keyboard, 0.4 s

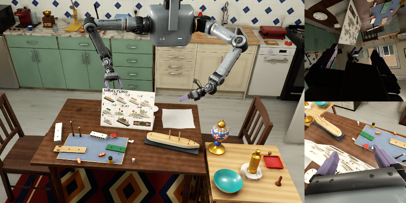R -268 1059 1735, 32 59 -74, -87 -12 -48, 94. L 231 1036 1571, -82 52 22, -45 -35 -83, 94. Base. Camera 1379, 1 56 83, 100 -1 0

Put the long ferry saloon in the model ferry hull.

B -6 -116 10.8
